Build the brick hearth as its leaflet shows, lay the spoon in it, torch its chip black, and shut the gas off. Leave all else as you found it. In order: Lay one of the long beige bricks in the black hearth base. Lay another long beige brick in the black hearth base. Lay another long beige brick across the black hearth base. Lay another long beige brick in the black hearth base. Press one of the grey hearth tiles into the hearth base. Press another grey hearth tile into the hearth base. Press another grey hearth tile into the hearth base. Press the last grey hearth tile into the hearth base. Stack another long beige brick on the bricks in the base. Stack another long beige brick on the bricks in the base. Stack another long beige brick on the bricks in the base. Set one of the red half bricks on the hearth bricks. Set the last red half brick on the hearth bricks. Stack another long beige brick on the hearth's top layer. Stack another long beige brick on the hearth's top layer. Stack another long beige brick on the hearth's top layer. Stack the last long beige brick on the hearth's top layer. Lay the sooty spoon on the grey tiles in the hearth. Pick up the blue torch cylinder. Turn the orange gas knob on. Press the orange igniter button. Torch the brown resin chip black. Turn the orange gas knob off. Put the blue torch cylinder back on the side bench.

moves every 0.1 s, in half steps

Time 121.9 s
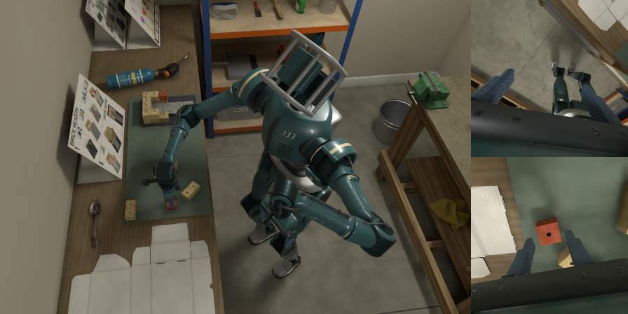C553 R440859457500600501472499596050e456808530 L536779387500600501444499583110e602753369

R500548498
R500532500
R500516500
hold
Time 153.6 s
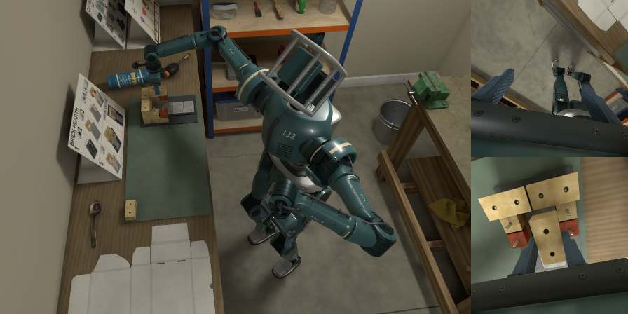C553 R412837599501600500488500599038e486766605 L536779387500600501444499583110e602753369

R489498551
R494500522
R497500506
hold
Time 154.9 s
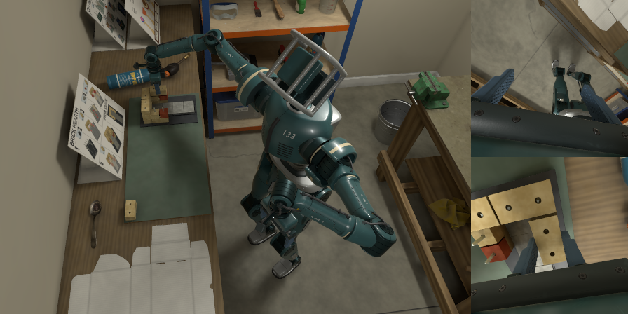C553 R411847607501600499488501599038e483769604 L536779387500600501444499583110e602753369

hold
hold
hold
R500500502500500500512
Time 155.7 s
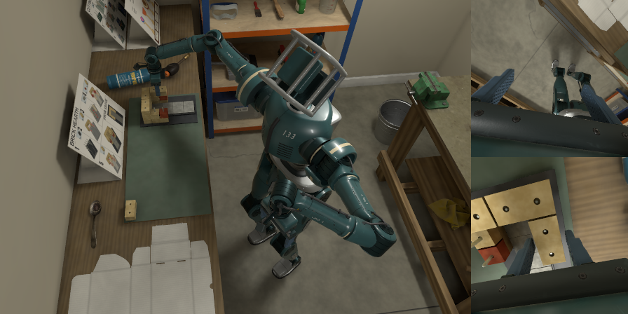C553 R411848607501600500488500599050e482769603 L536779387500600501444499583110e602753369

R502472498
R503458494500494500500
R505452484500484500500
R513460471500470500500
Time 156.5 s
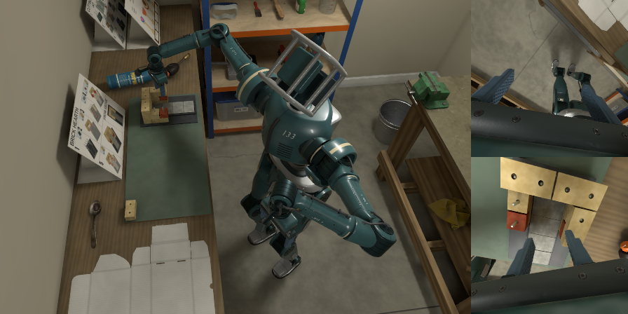C553 R417837593500600500440500580050e488763606 L536779387500600501444499583110e602753369

R526500436500434500500
R521500444500444500500
R516500461500460500500
R508500479500476500500
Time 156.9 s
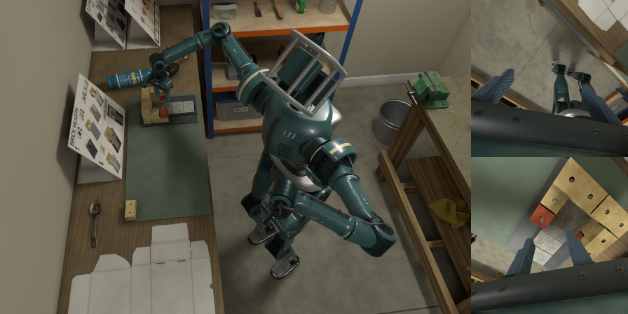C553 R421837583500600500417500555050e490762607 L536779387500600501444499583110e602753369

R503500492
hold
hold
B501501503
B503503512
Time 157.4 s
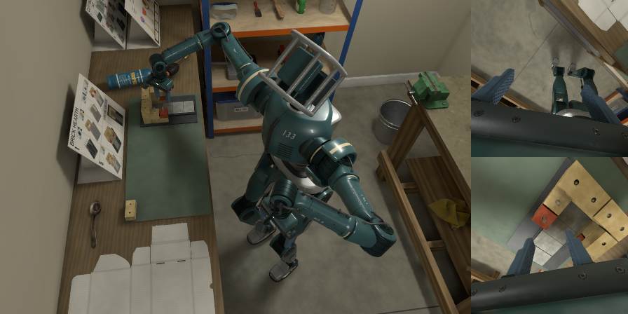C553 R421837582500600500414500552050e490762607 L536779387500600501444499583110e602753369

R500500498 B507505525
B511508539
B514511551
B516513561
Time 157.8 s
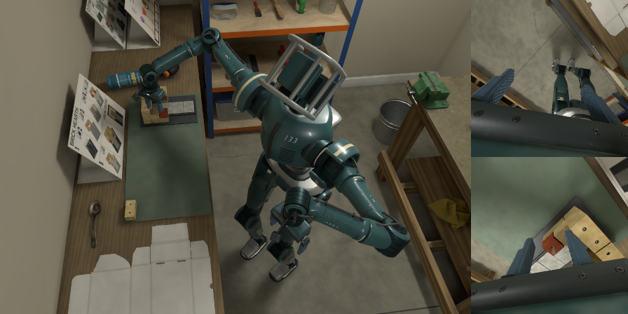C553 R411837561500600500409500543050e477762593 L546779379500600501435499576110e614753369

B518515568
B519516574
B520517577
B521517578
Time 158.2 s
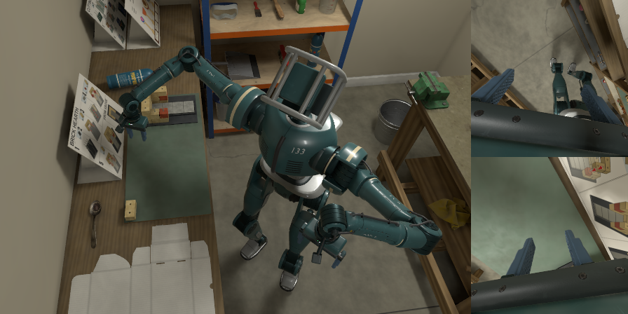C553 R399837517500600500403500522050e456762562 L569779367499600501421499561110e637753371

B520517576
B519516572
B517514565
B515512556
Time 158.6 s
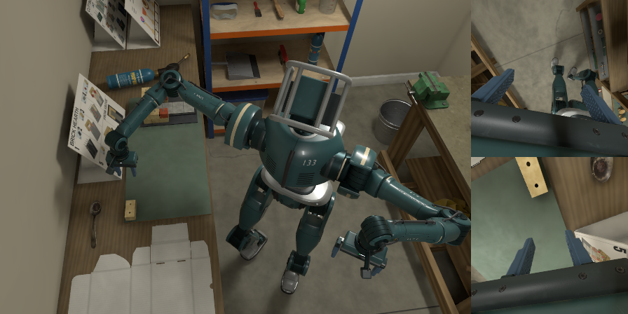C553 R396837470500600500400500501050e443762527 L594779360499600501410499543110e660753379

B512510546
B509507534
B505504520
hold
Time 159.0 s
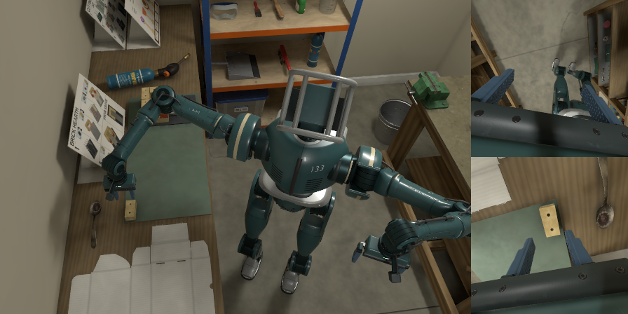C553 R399837447500600500400500491050e439762508 L607779359499600501406499533110e671753385

hold
hold
hold
hold
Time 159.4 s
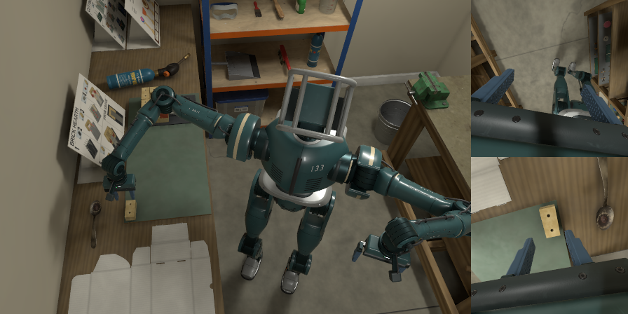C553 R398837448500600500400500491050e439762509 L607779359499600500406499533110e671753385

R500516502
R499538506
R499568508500502500500
R499588510
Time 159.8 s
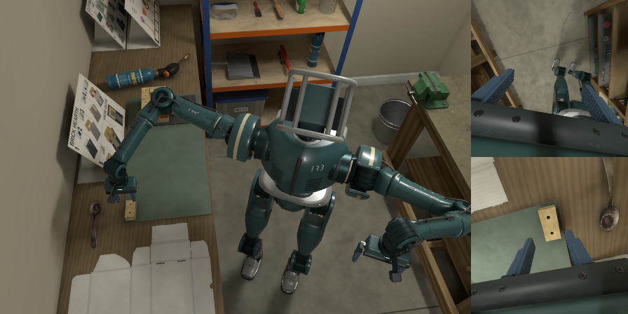C553 R398845449500600500400500491050e438763507 L607779359499600500406499533110e671753385

R499594508
R500584504
R500564500
R500542500
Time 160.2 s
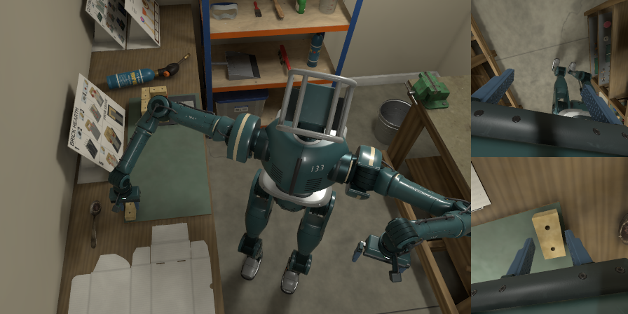C553 R398862450500600500400500492050e436768503 L607779359499600500406499533110e671753385

R500518500
R500506500
hold
R500500500500500500478
hold
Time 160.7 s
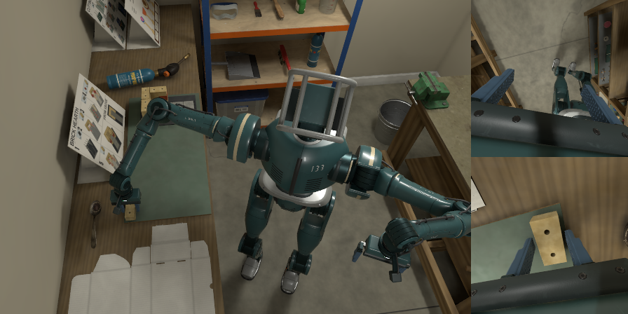C553 R398865450500600500400500492050e435769502 L607779359499600500406499533110e671753385

hold
hold
hold
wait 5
R500498502
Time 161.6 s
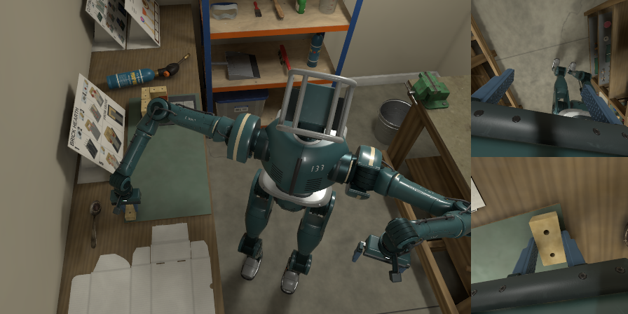C553 R398865450500600500400500492038e435769502 L607779359499600500406499533110e671753385

hold
R500498502
hold
hold
R500482500
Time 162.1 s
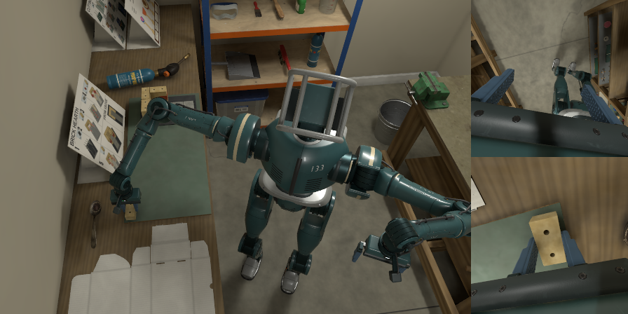C553 R398865450500600500400500492038e435769502 L607779359499600500406499533110e671753385

R502462500
R502430504500502500500
R503406514500506500500
R505400533500512500500
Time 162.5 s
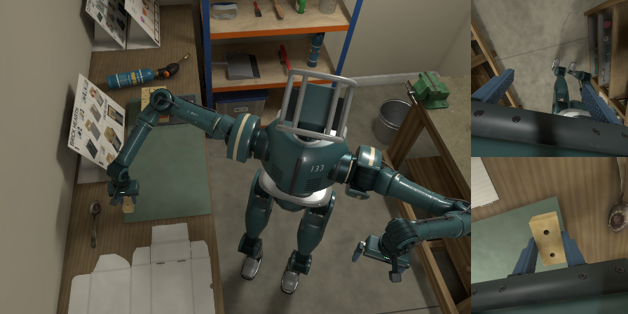C553 R399849452500600500400500495038e438763507 L607779359499600500406499533110e671753385

R509412555500518498500
R511438579500526498500
R513460598500534500500e553450557
R516482612500540500500
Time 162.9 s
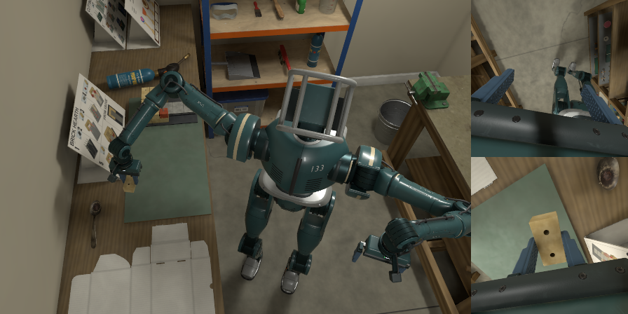C553 R401837469500600500401500515038e447751518 L607779359499600501406499533110e671753385

R517494620500542498500
R518500624500542498500
R517500624500544498500
R517500624500544500500
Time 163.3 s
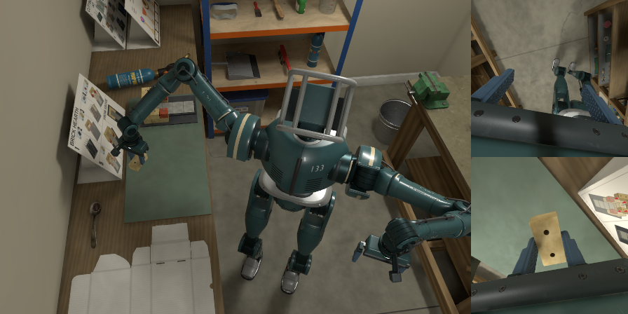C553 R404837496501600500411501546038e459744528 L607779359499600500406499533110e671753385

R517500624500542500500
R517500624500542500500
R517500624500544498500
R517500624500544498500
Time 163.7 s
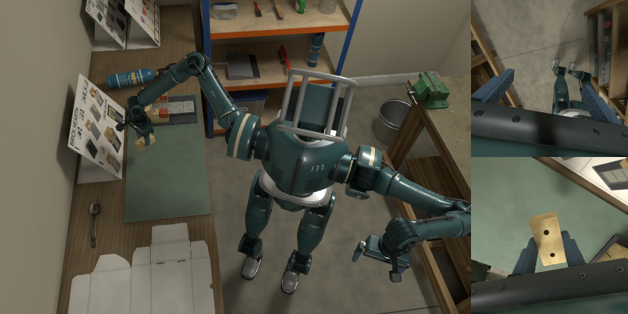C553 R407837522501600499430501571038e470742535 L607779359499600500406499533110e671753385

R517500624500542498500
R517500624502542500500
R517500624502542500500
R518500624500542500500
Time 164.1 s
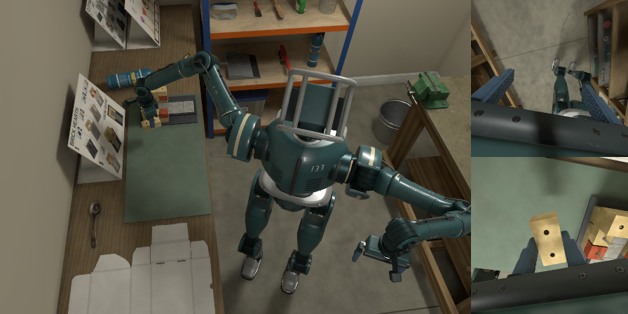C553 R411837548501600499455501589038e476745540 L607779359499600501406499533110e671753385

R518500624500542498500e509528515
R517502618500542498500e499530510
R514502608502538498500
R510500581502528500500
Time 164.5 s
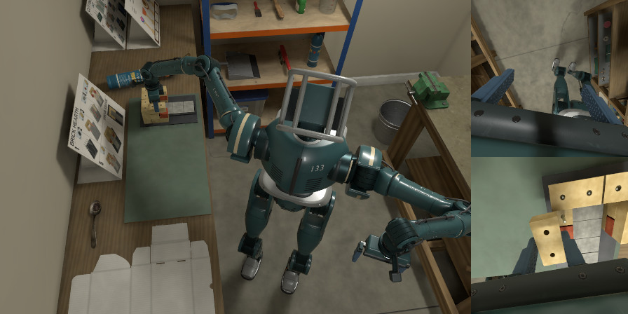C553 R414837572502600499482501598038e477753543 L607779359499600500406499533110e671753385

R507498553502518500500
R504498524502510500500
R501500508
hold
hold
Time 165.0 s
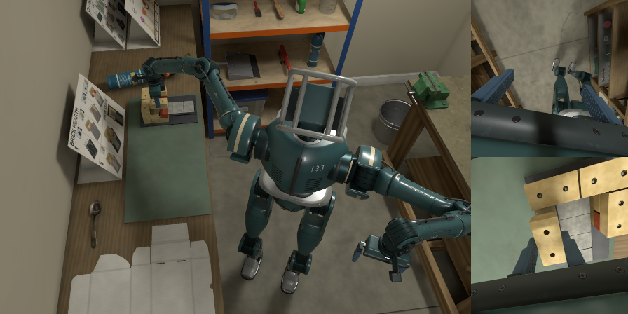C553 R415837577501600500488501599038e476756543 L607779359499600500406499533110e671753385

R496506500500498502500
R494512499502496502500
R496522500
R500528500
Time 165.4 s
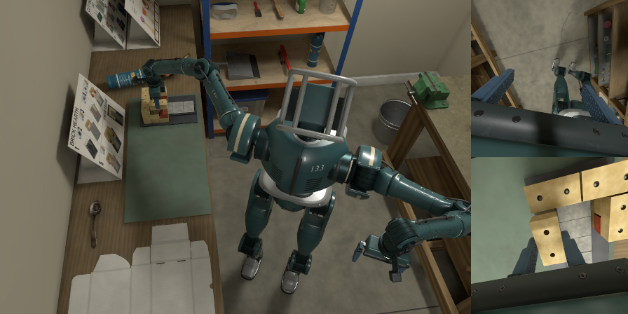C553 R414839577500600500487500599038e476758544 L607779359499600500406499533110e671753385

R502530500
R502528500
R502520500
R504512500
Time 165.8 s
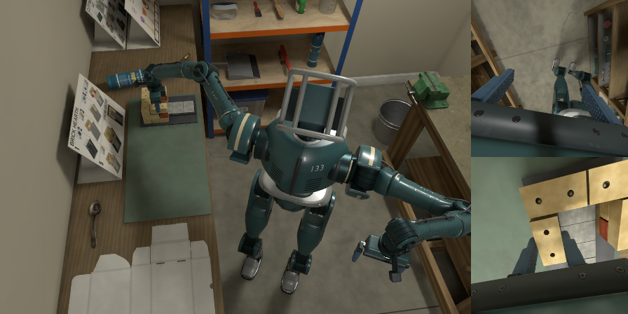C553 R414846577500600500487500599038e475761544 L607779359499600500406499533110e671753385

R504506500
hold
hold
hold
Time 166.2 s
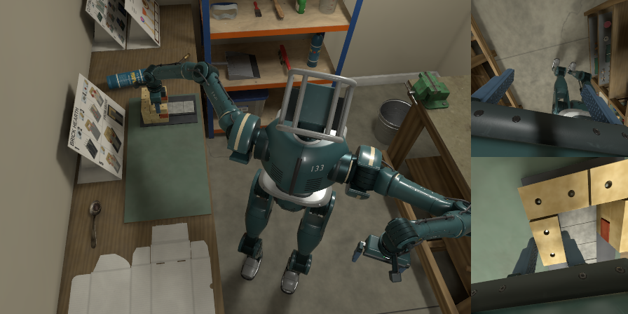C553 R414846577500600500487500599038e475762544 L607779359499600500406499533110e671753385

R504500500500500500512
hold
hold
hold
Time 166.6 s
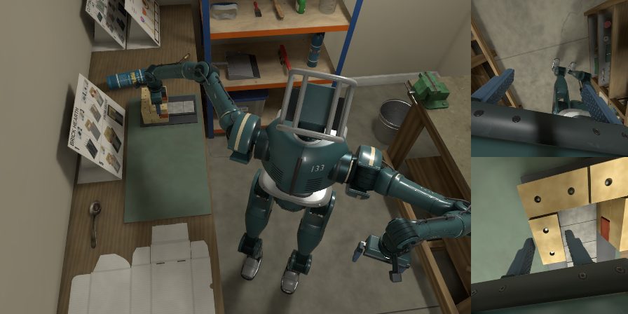C553 R414846577500600501487499599050e476762544 L607779359499600500406499533110e671753385

R498492500
R498474500
R497458492500496500500
R492450477500492500500e503458492
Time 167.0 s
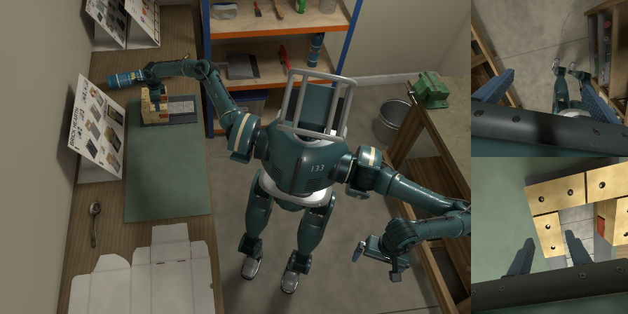C553 R414840576500600501485499599050e476759544 L607779359499600500406499533110e671753385

R482458452500484502497e499452488
R471476425502474502500e495458486
R463492404502466502500e490466483
R458500392502462504500
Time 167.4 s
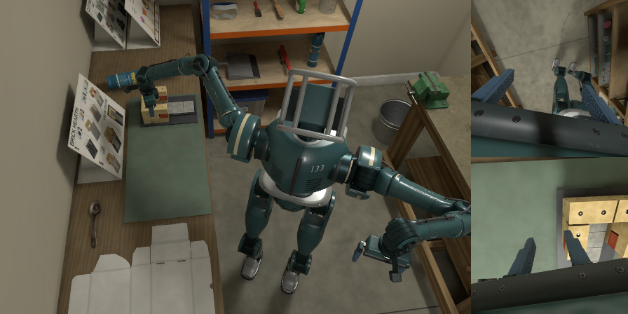C553 R407836559498600502466498594047e475750541 L607779359499600500406499533110e671753385

R458504388502460504497
R458504386502460504500
R458504386502460502500
R456504385502460502500
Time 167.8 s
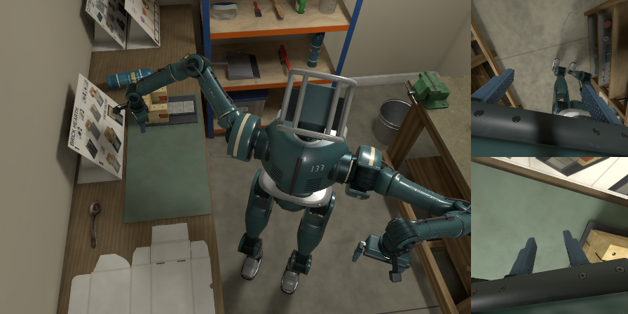C553 R399837535496600502440496580044e469746536 L607779359499600500406499533110e671753385

R456504385502460504496
R456504385502460504500
R458504386502460504500
R458504386502460504500
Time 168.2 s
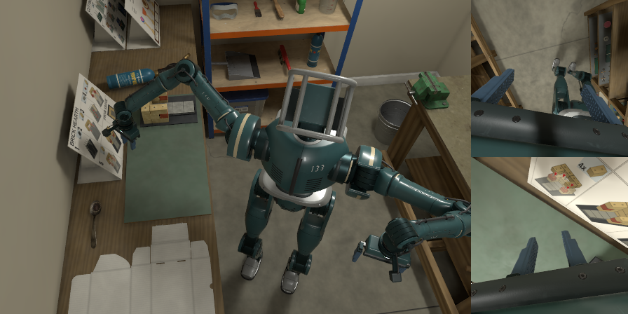C553 R390838511492600502419493559040e460748530 L607779359499600500406499533110e671753385

R456504385502460504496
R456504385502462504500
R456504385502462504500
R458504386504460504500
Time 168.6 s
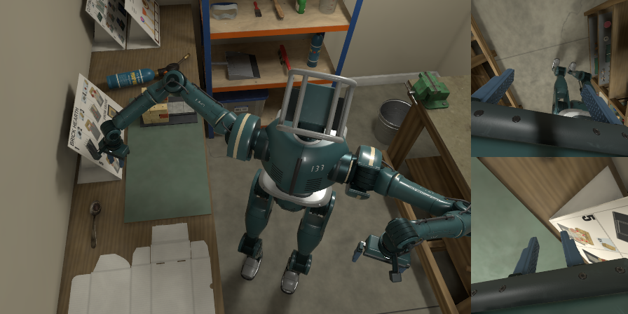C553 R381839487490599501406490533036e449753521 L607779359499600500406499533110e671753385

R458504386504460504497
R456504385502460504500
R456506385502460504500
R456506385502460504500
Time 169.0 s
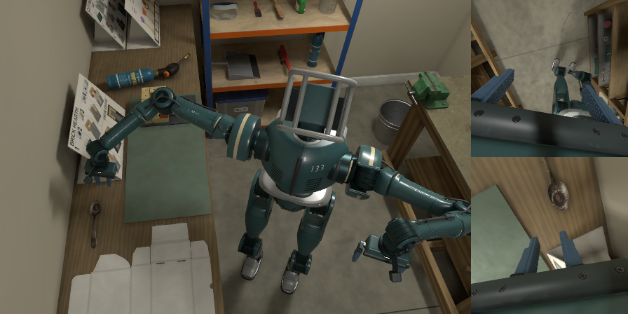C553 R372841462488599499401488504033e439763509 L607779359499600500406499533110e671753385

R458504386502462504496
R460504390502462504500
R466504408502468504500
R476502435502478504500
